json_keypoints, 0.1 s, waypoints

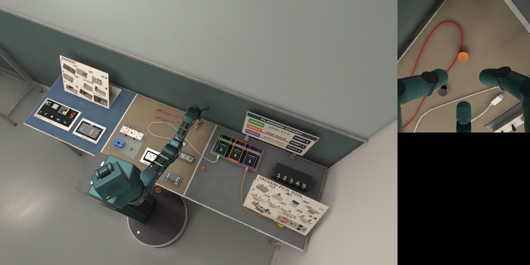R 130 628 134, 0 0 -100, 21 -98 0, 42, tips 0 -29 152, 25 15 152, -25 14 152. Base. Camera 528 -122 1848, -18 36 -91, 92 38 -3
{"arm": {"points": [130.2, 627.8, 254.3, 123.6, 657.9, 134.3, 136.3, 597.3, 134.4], "thumb": [0.0, -29.4, 152.2], "index": [25.5, 14.7, 152.0], "middle": [-25.1, 14.5, 152.2]}, "base": [0.0, 0.0, 0.000]}

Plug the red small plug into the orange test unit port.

{"arm": {"points": [129.7, 627.3, 233.4, 122.9, 657.5, 113.4, 136.9, 597.6, 113.3], "thumb": [0.0, -29.5, 152.2], "index": [25.5, 14.9, 151.9], "middle": [-25.3, 14.4, 152.2]}, "base": [-0.1, 0.0, 0.000]}
